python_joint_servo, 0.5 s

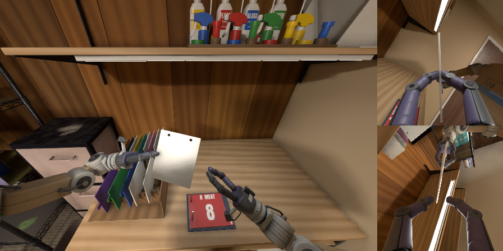R joints 22 47 -77 114 36 24 -17, 369 -86 1151, 52 75 41, -81 30 50, 24, tips 0 -21 146, 0 20 147. L joints 63 41 -96 75 34 62 -146, 437 101 1177, -5 -97 24, -80 19 57, 0, tips 0 7 145, 0 -7 145. Torso joints 612. Base. Head -2 32. Camera 106 -3 1503, 85 -3 -53, -3 -100 0
right.servo_j([0.392, 0.824, -1.338, 1.991, 0.623, 0.417, -0.303])
right.gripper.move(0.024)
right.move_thumb(0.000, -0.021, 0.146)
right.move_index(0.000, 0.020, 0.147)
left.servo_j([1.101, 0.714, -1.673, 1.303, 0.590, 1.088, -2.542])
left.gripper.move(0.000)
left.move_thumb(0.000, 0.007, 0.145)
left.move_index(0.000, -0.007, 0.145)
torso.move(0.612)
base.move(0.000, 0.000, 0.000)
head.move(-0.033, 0.559)

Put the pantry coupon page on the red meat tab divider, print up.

right.servo_j([0.392, 0.824, -1.339, 1.990, 0.623, 0.420, -0.304])
left.servo_j([0.946, 0.509, -1.478, 1.041, 0.649, 1.297, -2.508])
left.move_thumb(0.000, -0.018, 0.129)
left.move_index(0.000, 0.031, 0.118)
head.move(-0.032, 0.560)
